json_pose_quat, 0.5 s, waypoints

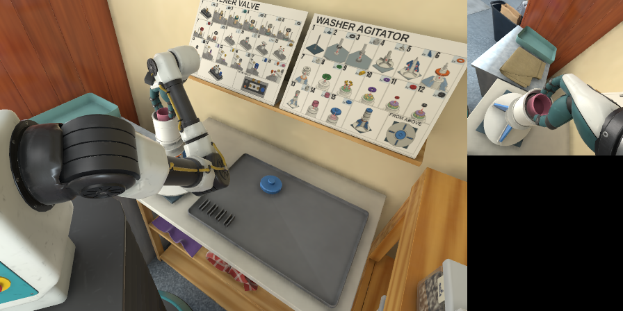R 473 -281 327, -2 2 -100, 84 54 -1, 47, tips 16 13 125, 24 74 125, 6 74 125, -10 43 56, -22 41 51. Base. Camera -299 -286 820, 70 -22 -68, -27 -96 3
{"arm": {"position": [0.473, -0.281, 0.327], "rotation": [0.016, -0.477, -0.878, -0.004], "gripper": 0.047, "thumb": [0.016, 0.013, 0.125], "index": [0.024, 0.074, 0.125], "middle": [0.006, 0.074, 0.125], "ring": [-0.010, 0.043, 0.056], "little": [-0.022, 0.041, 0.051]}, "base": [0.000, 0.000, 0.000]}

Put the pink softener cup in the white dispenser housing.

{"arm": {"rotation": [0.011, -0.477, -0.879, -0.003], "gripper": 0.057, "thumb": [0.016, 0.005, 0.125], "index": [0.024, 0.083, 0.126], "middle": [0.006, 0.083, 0.125], "ring": [-0.010, 0.042, 0.056]}}
